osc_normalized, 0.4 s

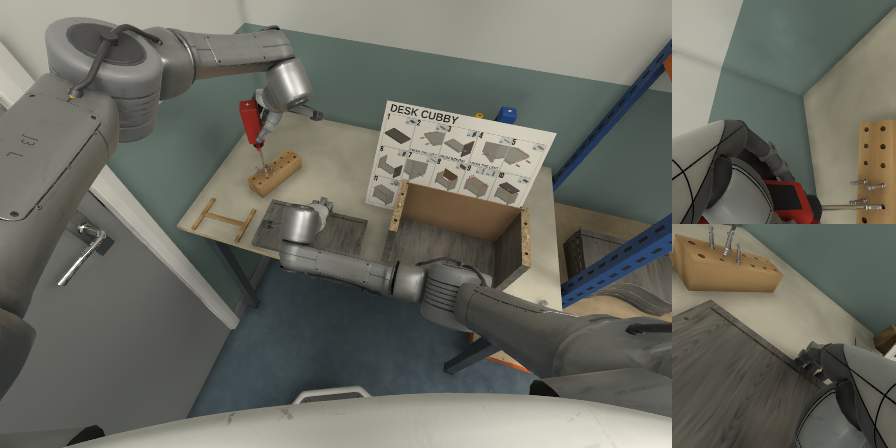R 610 18 806, -2 1 -100, 94 -35 -3, 104, tips 6 -37 116, 25 137 117, 6 136 118, -12 136 116. L 803 137 1022, -6 51 -86, -99 -12 0, 35, tips 14 -23 134, 24 -74 135, 6 -75 136, -11 -76 131. Base. Head -5 56. Camera 129 -6 1568, 55 -5 -83, -9 -100 0

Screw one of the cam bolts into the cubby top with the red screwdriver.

[0.000, 0.000, 0.000, 0.000, 0.000, 0.000, -1.00, 0.000, 0.000, 0.000, 0.000, 0.000, 0.000, 0.000, 0.000, 0.000, -0.001, 0.002, -0.007, 0.001, -0.003, 0.116, 0.000, 0.000, 0.000, 0.61, 0.000, 0.000, 0.000, 0.000, 0.000, 0.000, 0.000, 0.000, 0.000, 0.000, 0.000, 0.000, 0.000, 0.000, 0.000, 0.000, 0.000]
